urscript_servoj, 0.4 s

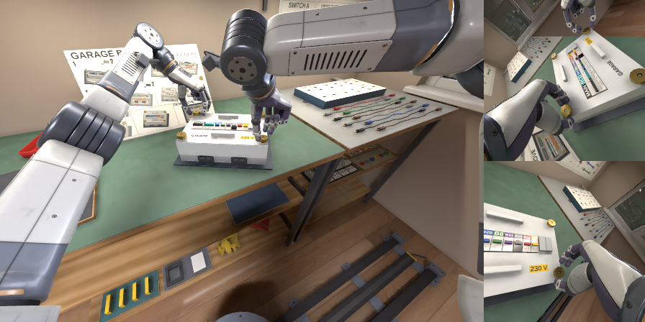R joints 130 20 -104 102 93 -100 114, 510 -76 108, 0 0 -100, 76 -65 0, 32, tips 15 23 125, 24 70 125, 6 71 125, -10 40 66, -21 39 59. L joints 98 11 -52 25 94 -102 -68, 685 137 93, 0 -1 -100, -1 100 -1, 32, tips 14 -23 124, 24 -71 125, 6 -70 125, -10 -40 66, -21 -39 60. Torso joints 467. Base. Head -2 41. Camera 133 -3 337, 75 -3 -66, -4 -100 0
servoj([2.2688, 0.3509, -1.8217, 1.7794, 1.6244, -1.7471, 1.9898]) # right
rq_move(169) # right
set_thumb([0.015, 0.023, 0.125]) # right
set_index([0.024, 0.070, 0.125]) # right
set_middle([0.006, 0.071, 0.125]) # right
set_ring([-0.010, 0.040, 0.066]) # right
set_little([-0.021, 0.039, 0.059]) # right
servoj([1.7023, 0.1993, -0.9126, 0.4444, 1.6413, -1.7833, -1.1926]) # left
rq_move(169) # left
set_thumb([0.014, -0.023, 0.124]) # left
set_index([0.024, -0.071, 0.125]) # left
set_middle([0.006, -0.070, 0.125]) # left
set_ring([-0.010, -0.040, 0.066]) # left
set_little([-0.021, -0.039, 0.060]) # left
set_torso([0.467])
set_base([0.000, 0.000, 0.0000])
set_head([-0.0363, 0.7196])

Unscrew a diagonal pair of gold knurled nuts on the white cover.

servoj([2.2489, 0.3516, -1.8326, 1.8000, 1.6073, -1.7329, 2.0140]) # right
set_thumb([0.015, 0.022, 0.124]) # right
set_index([0.024, 0.071, 0.125]) # right
set_ring([-0.010, 0.040, 0.065]) # right
servoj([1.7018, 0.1960, -0.9162, 0.4370, 1.6371, -1.7825, -1.1955]) # left
rq_move(168) # left
set_thumb([0.015, -0.023, 0.124]) # left
set_index([0.024, -0.071, 0.126]) # left
set_middle([0.007, -0.071, 0.125]) # left
set_ring([-0.010, -0.040, 0.065]) # left
set_little([-0.021, -0.039, 0.059]) # left
